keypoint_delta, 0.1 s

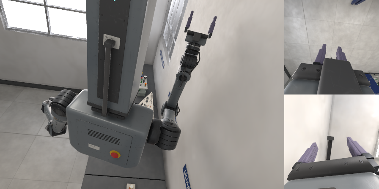R 317 191 871, 9 -92 37, -96 2 28, 94. L -506 1221 1041, 0 100 0, -7 0 -100, 36. Base. Camera 1398, 11 62 78, 99 -17 0

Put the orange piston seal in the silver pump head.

R500500500 L500500500 B502517437
